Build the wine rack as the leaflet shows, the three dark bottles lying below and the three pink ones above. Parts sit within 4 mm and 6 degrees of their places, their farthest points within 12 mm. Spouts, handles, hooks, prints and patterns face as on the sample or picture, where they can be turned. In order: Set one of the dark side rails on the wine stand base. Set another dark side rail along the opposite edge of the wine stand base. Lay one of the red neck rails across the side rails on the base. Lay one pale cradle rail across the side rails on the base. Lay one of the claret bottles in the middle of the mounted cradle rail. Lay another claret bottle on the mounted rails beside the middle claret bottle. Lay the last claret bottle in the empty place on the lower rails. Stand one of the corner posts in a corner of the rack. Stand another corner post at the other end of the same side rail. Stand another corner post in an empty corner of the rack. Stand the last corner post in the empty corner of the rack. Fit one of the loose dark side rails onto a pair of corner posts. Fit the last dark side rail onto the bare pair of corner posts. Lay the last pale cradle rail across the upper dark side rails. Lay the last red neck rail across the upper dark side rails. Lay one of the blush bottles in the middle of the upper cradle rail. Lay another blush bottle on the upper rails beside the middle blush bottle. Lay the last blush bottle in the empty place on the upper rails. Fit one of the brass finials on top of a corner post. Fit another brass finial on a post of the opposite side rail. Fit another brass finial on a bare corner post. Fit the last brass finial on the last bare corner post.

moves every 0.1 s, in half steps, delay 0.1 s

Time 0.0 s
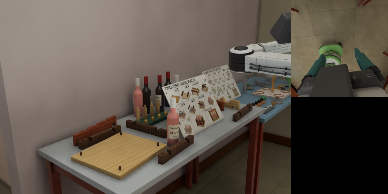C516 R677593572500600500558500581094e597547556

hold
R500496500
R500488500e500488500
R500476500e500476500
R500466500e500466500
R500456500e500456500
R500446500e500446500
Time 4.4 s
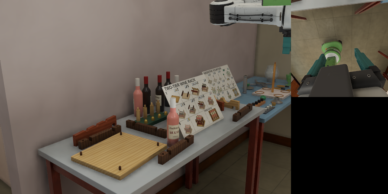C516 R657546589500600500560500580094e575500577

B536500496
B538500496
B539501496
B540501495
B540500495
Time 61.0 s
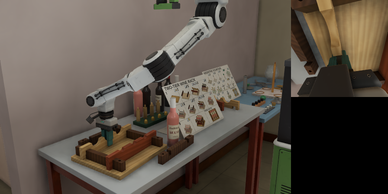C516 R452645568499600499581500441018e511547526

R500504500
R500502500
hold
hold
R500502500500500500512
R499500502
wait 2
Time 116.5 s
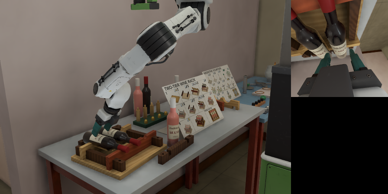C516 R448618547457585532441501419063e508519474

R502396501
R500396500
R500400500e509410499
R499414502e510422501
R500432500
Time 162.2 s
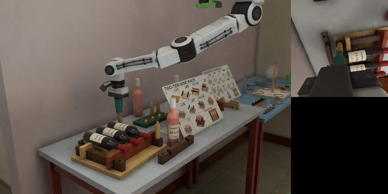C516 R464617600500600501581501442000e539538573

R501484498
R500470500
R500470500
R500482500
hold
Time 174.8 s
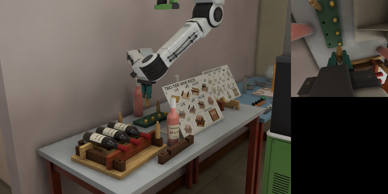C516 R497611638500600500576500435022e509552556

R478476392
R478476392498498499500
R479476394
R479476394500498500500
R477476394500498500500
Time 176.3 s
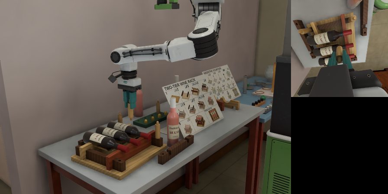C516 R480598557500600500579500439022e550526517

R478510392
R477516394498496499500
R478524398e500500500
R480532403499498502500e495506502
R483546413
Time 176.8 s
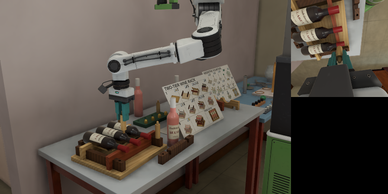C516 R474602529500600500580499440022e554525516

R486558427
R488564446
R492560463
R495546479498498499500
R498530489
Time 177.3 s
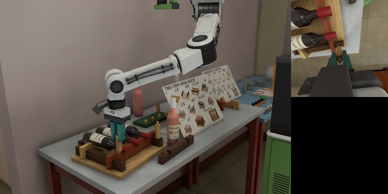C516 R471617513500600500581500441022e550532519

R499516497
hold
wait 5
R502500501
R502504501502500501500
R501508503
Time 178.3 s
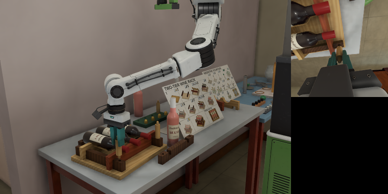C516 R471620513500600499581500441022e549535520

R501512503503500499500
R501516503
R500518500
R500516500
R500512500
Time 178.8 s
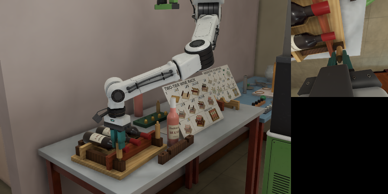C516 R471624513500600501581500441022e548537522

hold
hold
hold
R500518500
R500528500
R502536501
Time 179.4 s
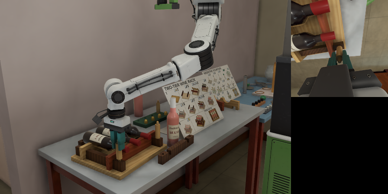C516 R471625513501600501581500441022e547537522

R503540503
R503532503
hold
R503516503e497502501
R501506503
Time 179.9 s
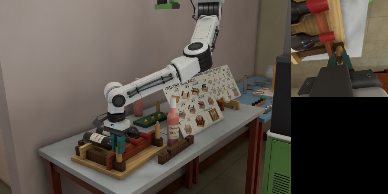C516 R471627512500600501581500442022e547539523

hold
R501504503
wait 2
R501502503502500501512
R499500502
hold
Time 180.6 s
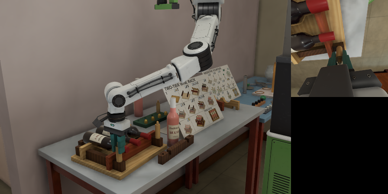C516 R471627512500600501581500441022e547538522

hold
hold
hold
hold
hold
hold
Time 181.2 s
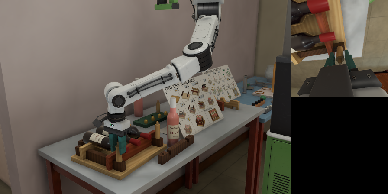C516 R471627513500600501581501441034e547539522

hold
R500488500500500500505
R502474501
R501454503
R504438508
R506430524
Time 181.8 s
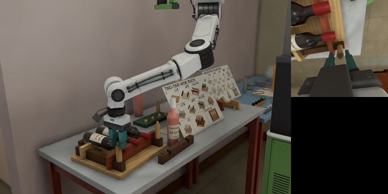C516 R471619513500600501581501441039e549534520

R512434543e520462482
R516450568501502498500
R521466587
R527480601500502500500
R529486607500502500500
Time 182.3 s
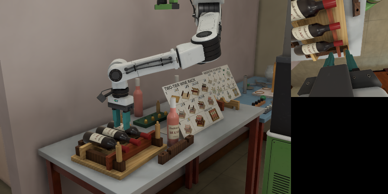C516 R475607532500600501580500441039e554529517

R529488613e500500500
R529488613e490502503
R530490611501502498500e483504505
R527490612
R527490612500502500500
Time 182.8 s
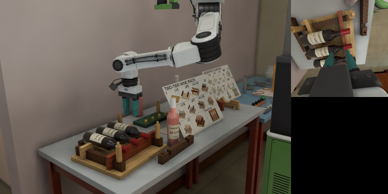C516 R483604561500600501579500439039e552530518

R529490613500502500500
R529490613
R529488613503502499500
R530488611
R530488611500502500500
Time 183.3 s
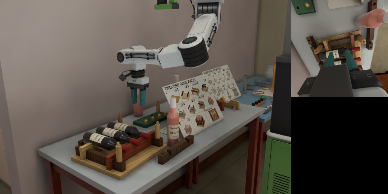C516 R490601590500600501579500438039e540535523

R527490612500504500500
R529490613
R528494610500502500500
R528500610
R528510610500502500500
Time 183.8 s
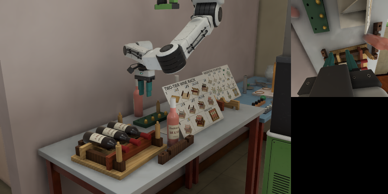C516 R497600619500600500577500437039e519543539

R528518608
R528526608500502500500
R527532606
R527536606500502500500
R527536606
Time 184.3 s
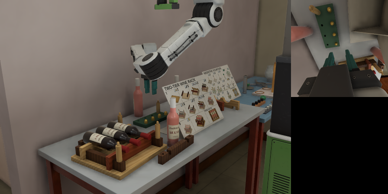C516 R504606644500600500577500436039e507553559

R527538606
R527538606502502501500
R526540603
R524542596502502501500
R521542582
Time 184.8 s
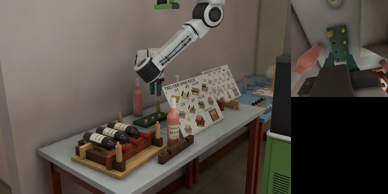C516 R512617674501600500575499434039e501563592

R516538566
R509528544500502500500
R504520525
R500510511
R501504503
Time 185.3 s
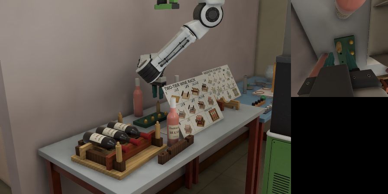C516 R514624684501600500575499434039e502566602

hold
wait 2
R498508499
R497518501
R499532502
R500542500501500503500
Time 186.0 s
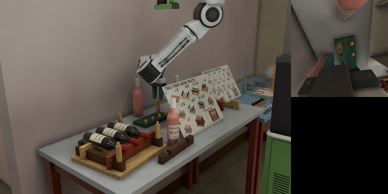C516 R514627685501600500575499434039e503567602

R500546500
R500538500
R500526500
R501516498
hold
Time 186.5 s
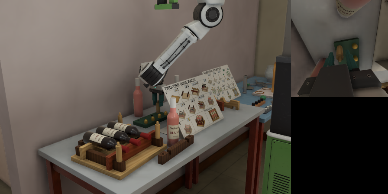C516 R514636685499600500575501434039e506569602

hold
hold
R500500500500500500462
hold
hold
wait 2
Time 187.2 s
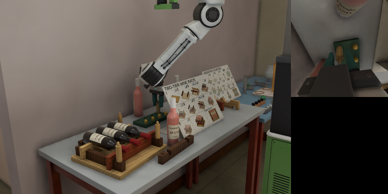C516 R514637685500600500575500434034e506570602

R500498500
hold
hold
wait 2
R500488500
R500476500
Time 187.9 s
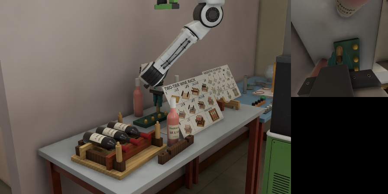C516 R514637685500600500575501434022e506570602

R500454500
R500438496
R490424486
R481422472
R470430453500498500500
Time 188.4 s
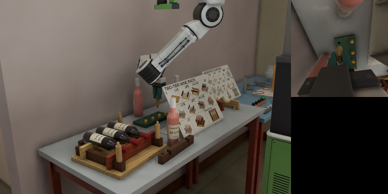C516 R512623683499600501575501434022e503566601

R461442437
R452454423499498497500
R446462414
R443464411498498499500
R441464410
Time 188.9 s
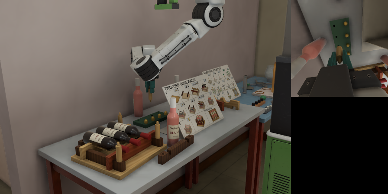C516 R499608662500600500576500435022e500557579

R441464410500498500500
R442466408
R444466409500498500500
R443466411
R441464410
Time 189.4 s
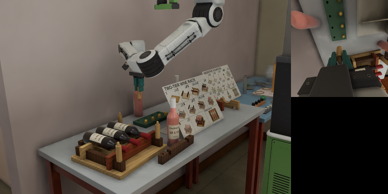C516 R486600641500600501577500436022e503550562

R441464410499498502500
R442466408e521456444
R442468408498498499500
R442470408500498500500
R442474408500496500500
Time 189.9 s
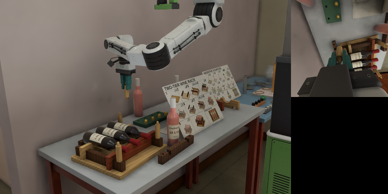C516 R471591617500600500578500437022e509540546

R440482408
R440492408
R440502408
R439506405499498502500
R439512405e509484486
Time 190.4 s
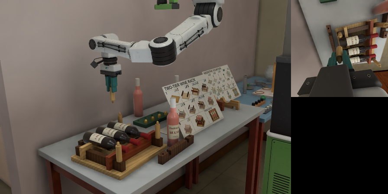C516 R453589590500600500579500439022e516534536

R441516406499498502500e503484491
R440518408499498502500
R440518408
R440518408498498499500
R441522410
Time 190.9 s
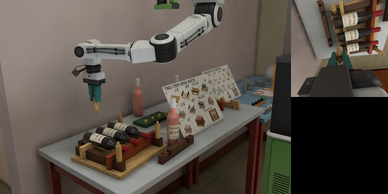C516 R438594566500600500580500440022e515531536

R447534417499498502500
R452548427499498502500
R462564441499498502500
R469576457
R481580472
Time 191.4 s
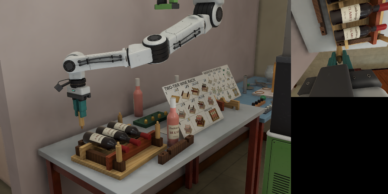C516 R427605549500600501581500441022e509533542

R490572486
R495554496
R498536499
R499518502
hold
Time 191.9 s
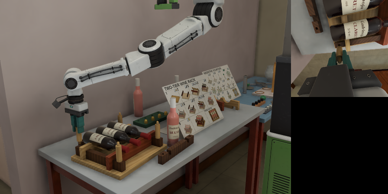C516 R425620545500600500581500441022e505538550

hold
hold
R500498500
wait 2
R499502502
R501504503501500498500
R501508503
R501512503501500498500
